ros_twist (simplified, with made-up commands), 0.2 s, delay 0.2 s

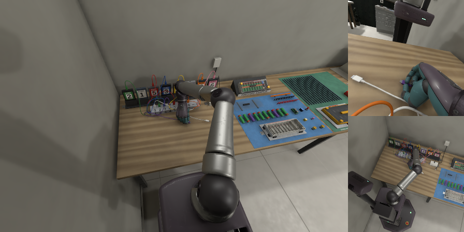R 524 -58 2, -20 -28 -94, -90 44 6, 0, tips 18 38 106, 19 55 107, 6 43 75, -10 40 66, -22 39 60. Base. Camera 16 139 759, 60 -12 -79, -19 -98 0

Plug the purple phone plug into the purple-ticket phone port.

twist: {linear: {x: -0.008, y: 0.005, z: 0.001}, angular: {x: -0.07, y: -0.13, z: 0.00}}
gripper: {position: 0.000}
thumb: {thumb_x: 0.000, thumb_y: 0.000, thumb_z: 0.000}
index: {index_x: 0.000, index_y: 0.005, index_z: 0.001}
middle: {middle_x: 0.000, middle_y: 0.000, middle_z: 0.000}
ring: {ring_x: 0.000, ring_y: 0.000, ring_z: 0.000}
little: {little_x: 0.000, little_y: 0.000, little_z: 0.000}
cmd_vel: {linear: {x: 0.000, y: 0.000}, angular: {z: 0.00}}
